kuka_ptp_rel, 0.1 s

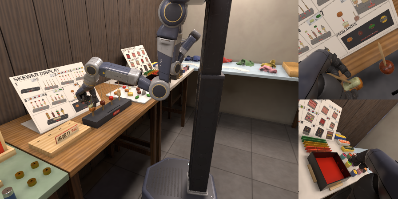R joints 98 3 26 120 45 -87 -47, 41 -560 253, 15 -31 -94, 40 -85 34, 96, tips 15 -12 123, 21 106 124, 4 106 125, -13 107 122, -28 104 102. L joints 7 12 -4 92 17 -76 -19, 485 168 108, -13 -8 -99, -95 31 10, 15, tips 15 -25 124, 15 -68 126, 7 -43 71, -10 -41 62, -22 -41 55. Torso joints 690. Base. Camera 40 967 497, 16 -91 -39, -99 -17 -1

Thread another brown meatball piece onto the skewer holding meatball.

L: PTP_REL {A1 -0.02, A2 0.36, A3 0.01, A4 0.79, A5 -0.06, A6 -1.10, A7 0.36}
L: GRIP(15.4)
L: SET_ring({ring_x 0.0, ring_y 1.2, ring_z -0.1})
